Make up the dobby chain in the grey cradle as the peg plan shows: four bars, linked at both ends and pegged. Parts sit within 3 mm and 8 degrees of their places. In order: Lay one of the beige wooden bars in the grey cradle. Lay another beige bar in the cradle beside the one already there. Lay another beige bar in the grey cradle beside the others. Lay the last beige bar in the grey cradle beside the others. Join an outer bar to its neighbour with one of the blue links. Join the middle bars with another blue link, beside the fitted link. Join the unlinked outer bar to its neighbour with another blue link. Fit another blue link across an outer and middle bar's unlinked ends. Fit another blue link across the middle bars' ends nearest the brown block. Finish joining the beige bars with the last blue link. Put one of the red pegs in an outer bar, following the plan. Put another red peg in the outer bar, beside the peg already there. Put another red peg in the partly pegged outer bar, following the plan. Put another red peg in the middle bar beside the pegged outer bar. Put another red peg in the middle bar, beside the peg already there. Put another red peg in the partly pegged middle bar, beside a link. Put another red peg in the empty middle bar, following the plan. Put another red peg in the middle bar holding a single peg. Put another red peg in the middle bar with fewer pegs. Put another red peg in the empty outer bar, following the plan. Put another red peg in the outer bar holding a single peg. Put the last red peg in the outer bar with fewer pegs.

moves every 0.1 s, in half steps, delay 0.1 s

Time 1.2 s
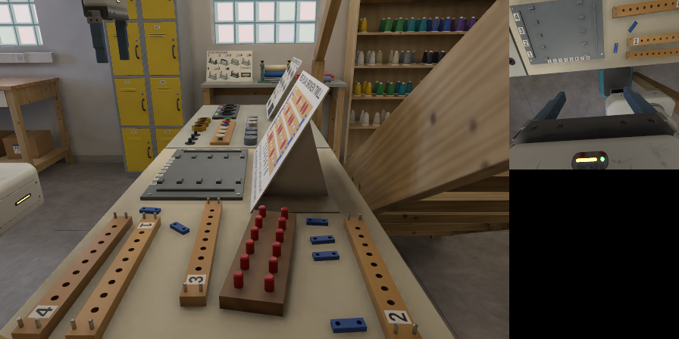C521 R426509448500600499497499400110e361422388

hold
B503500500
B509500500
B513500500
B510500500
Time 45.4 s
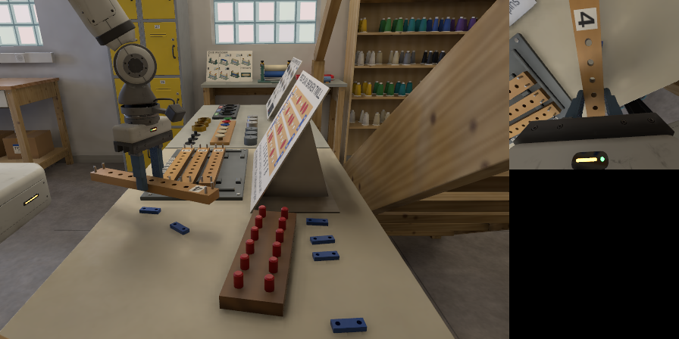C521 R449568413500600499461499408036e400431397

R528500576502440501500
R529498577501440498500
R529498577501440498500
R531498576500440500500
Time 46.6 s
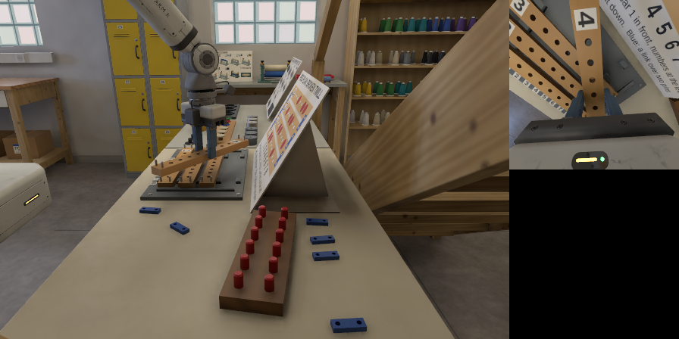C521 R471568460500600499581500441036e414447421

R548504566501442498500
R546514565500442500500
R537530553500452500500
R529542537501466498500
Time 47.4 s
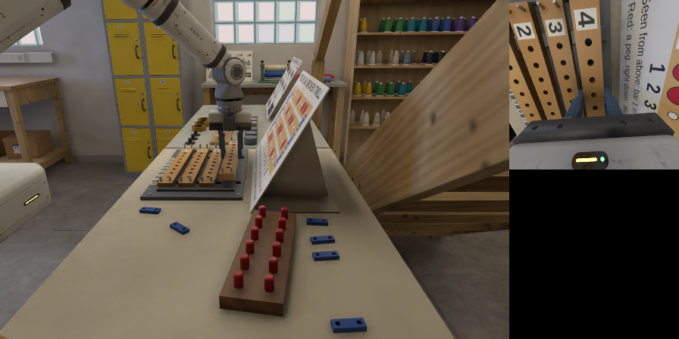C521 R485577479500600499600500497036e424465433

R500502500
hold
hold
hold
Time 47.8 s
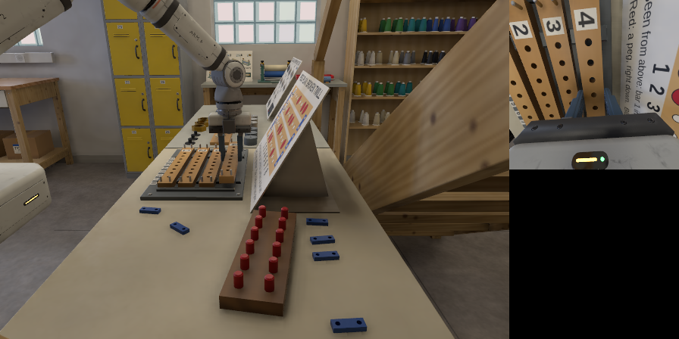C521 R485578479500600500600500497036e425465433

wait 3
R500500500
R499504502
R499506502
R500508500
R500508500
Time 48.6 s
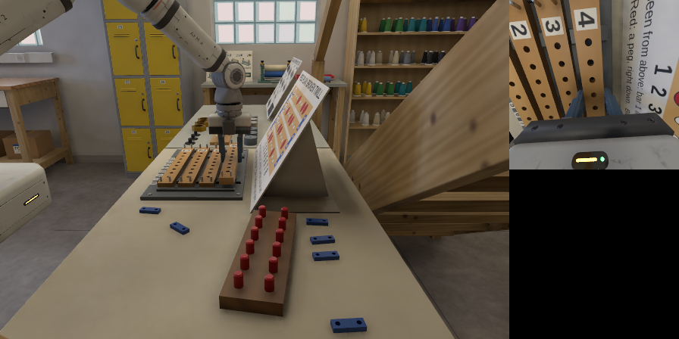C521 R485579480500600500600500497036e425466434

R500508500
R500508500
R500508500
R500508500
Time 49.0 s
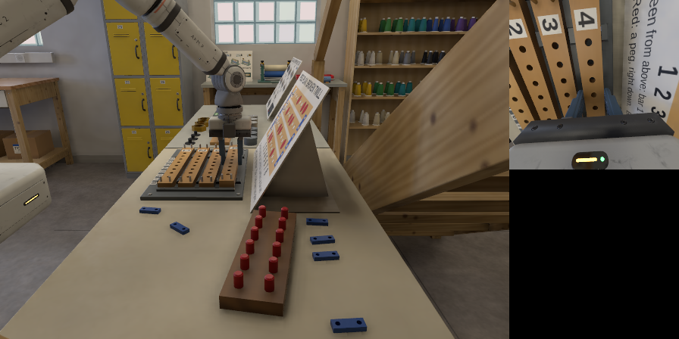C521 R485581479500600500600500497036e426467434

R500508500
R500506500
hold
hold
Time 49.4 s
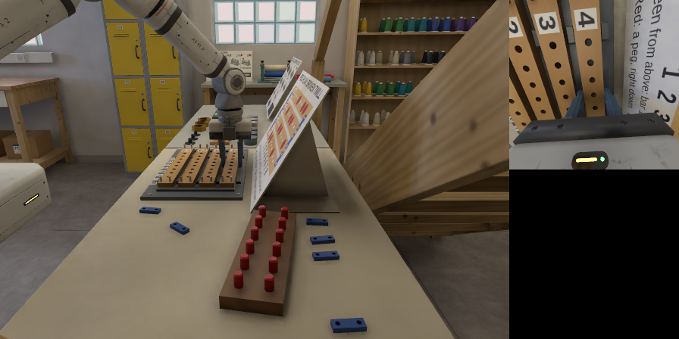C521 R485583479500600499600500497036e426468435

R500500500502500501514
R500500500502500501505
hold
R500500500501500498500
hold
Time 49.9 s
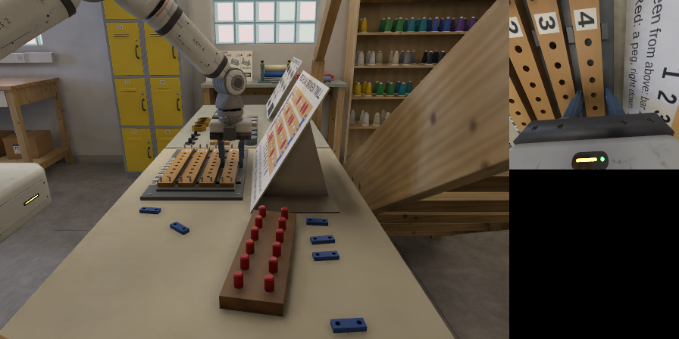C521 R485583479499600500600501497041e426468434

hold
R498474499
R495448494500504500500
R479436472500522500500
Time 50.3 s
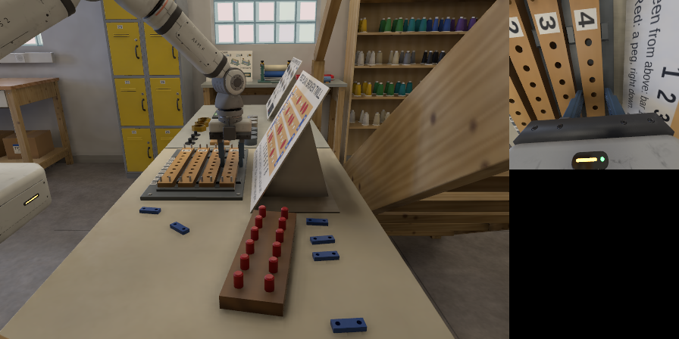C521 R485582479500600500600500497041e426467434

R463446447500542500486
R455464431500554500500
R451484425500560500500
R449496424500562503500
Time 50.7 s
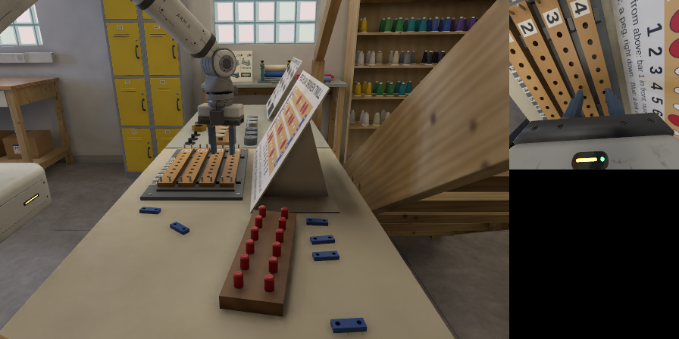C521 R479570470501600500596499471039e419454427

R449500424500562503500
R451500423499562502500
R448500423499562502500
R448500423500562500500
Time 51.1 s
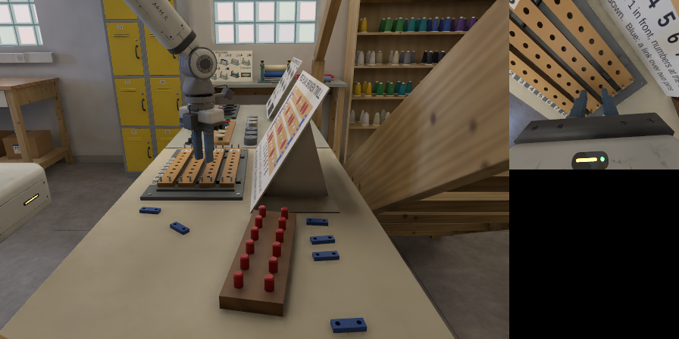C521 R468570454500600500573500432027e413445418

R449500424500560500500
R451500423499560502500
R449500424499562502500
R449502424499562502500
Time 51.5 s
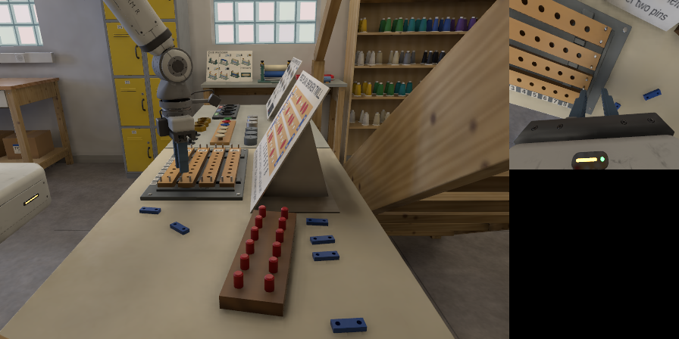C521 R458570438500600500536500407027e407438409

R451506425500560500500
R457516435500552500500
R465526446499542502500
R480530470499526502500
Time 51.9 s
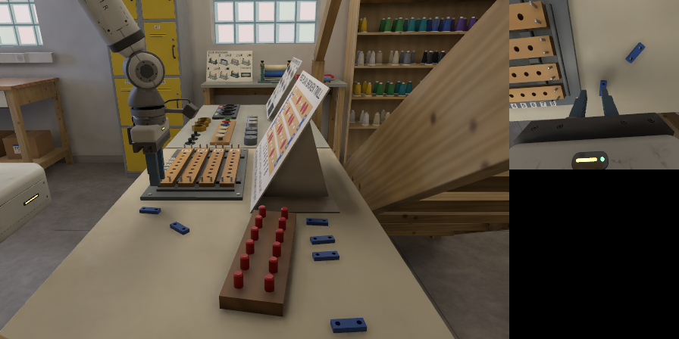C521 R447572423500600500494501400027e402433402

R493526490
R498516499
R500508500
hold
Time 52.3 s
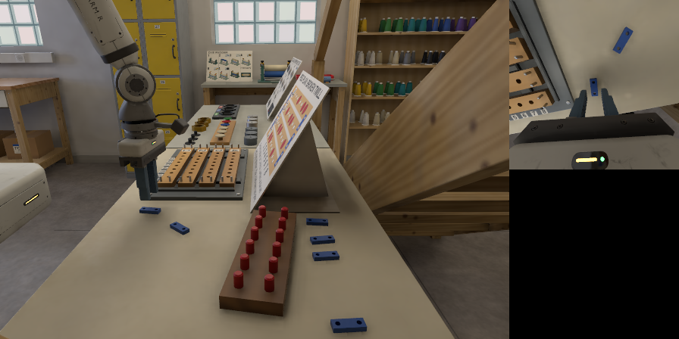C521 R445577419500600500483500402027e405435402

hold
hold
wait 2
R497514500
R497528500
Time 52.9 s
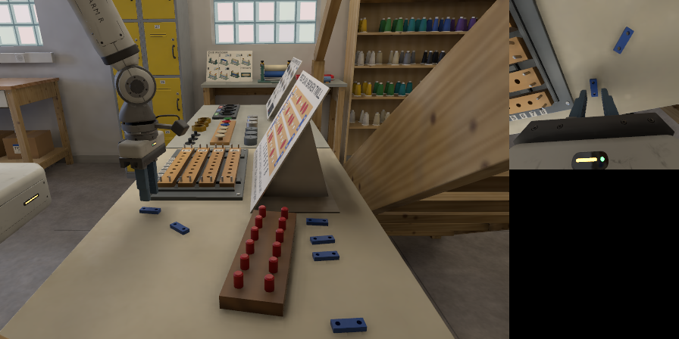C521 R445577419500600500483500401027e406435402

R499534502
R499530502
R497524500
R498520499
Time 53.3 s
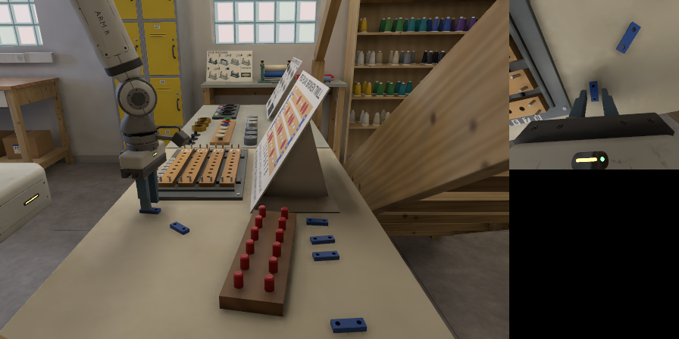C521 R444583419500600500483500401027e411439405

R500512500
hold
hold
R500498500500500500473
